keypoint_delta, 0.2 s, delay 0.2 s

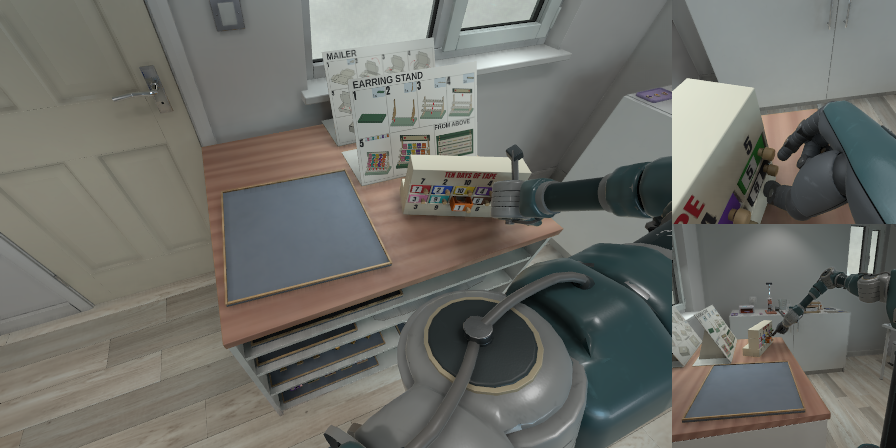R 449 535 548, 4 77 64, 100 0 -5, 13, tips 15 27 124, 15 66 125, 6 44 74, -10 40 66, -22 39 60. Base. Head -50 48. Camera 1426, 0 74 67, 100 0 0

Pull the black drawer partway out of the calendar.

R500502507511501500491501501t499508500i500494500m500500500r500500500l500500500 B500500500
